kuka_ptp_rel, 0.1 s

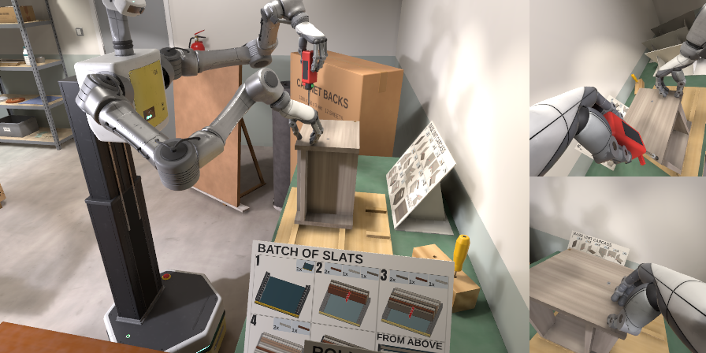R joints 59 43 -46 114 45 -81 80, 682 -71 1077, 4 36 -93, 100 -3 3, 24, tips 15 31 134, 24 70 136, 7 71 135, -11 72 132. L joints 76 51 -35 106 75 -89 29, 676 144 1252, 6 -1 -100, -82 57 -5, 35, tips 12 -12 136, 26 -62 136, 8 -64 139, -12 -53 132. Torso joints 860. Base. Camera 807 -1200 1509, -20 87 -45, 98 21 -3

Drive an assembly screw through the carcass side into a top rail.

R: PTP_REL {A1 0.02, A2 -0.02, A3 -0.01, A4 -0.06, A5 0.01, A6 0.01, A7 -0.02}
R: GRIP(23.7)
L: PTP_REL {A1 -0.23, A2 0.10, A3 0.02, A4 0.02, A5 -0.04, A6 0.14, A7 -0.15}
L: GRIP(20.6)
L: SET_thumb({thumb_x 1.0, thumb_y 0.1, thumb_z 0.9})
L: SET_index({index_x 0.2, index_y -1.7, index_z 1.8})
L: SET_middle({middle_x -0.5, middle_y -3.1, middle_z 2.4})
L: SET_ring({ring_x 0.0, ring_y 4.3, ring_z -2.1})
